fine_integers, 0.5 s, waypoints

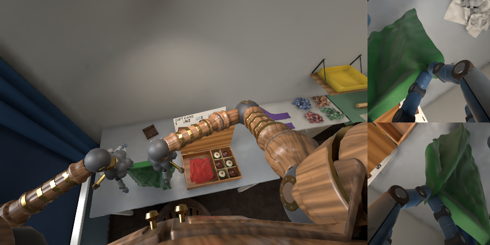R 392 37 361, 22 0 -98, 1 100 0, 0, tips 0 -9 179, 116 0 177, 0 10 179, -116 0 177. L 394 243 361, 22 -1 -98, 1 100 0, 0, tips 0 12 179, 115 0 177, -1 -8 180, -115 0 177. Base. Camera 106 -11 1126, 55 -11 -83, -19 -98 0
39176,3737,36073,144,29212,-52,0,0,-854,17911,11596,-2,17706,29,1028,17897,-11578,-4,17683,39400,24323,36076,150,29223,-89,0,0,1178,17901,11542,4,17705,-59,-770,17961,-11530,-13,17695,0,0,0

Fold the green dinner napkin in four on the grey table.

43294,3951,36073,106,27296,-93,0,0,758,16937,11561,-2,17721,24,-1288,16417,-11617,-4,17625,43518,24536,36076,170,27246,-17,50,0,-396,16954,11509,4,17719,3,1614,16348,-11523,-13,17701,3,-24,2
